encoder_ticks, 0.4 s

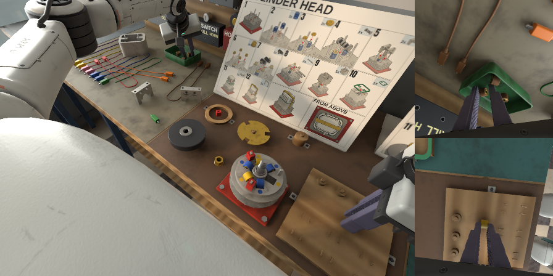R joints 118 29 -116 116 -72 70 -8, 380 -102 882, 0 0 -100, -100 8 0, 13. L joints 92 51 -100 48 80 -57 -125, 679 572 876, 46 27 -85, -74 64 -20, 21. Torso joints 289. Base. Camera 130 47 1253, 50 39 -77, 61 -79 0
3391,2380,730,3366,1227,2845,1961,13,3098,2623,913,2593,2956,1402,624,21,289,0,0,2048

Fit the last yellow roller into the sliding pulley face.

3393,2380,732,3366,1230,2848,1961,10,3101,2623,914,2594,2955,1399,623,21,289,0,0,2048
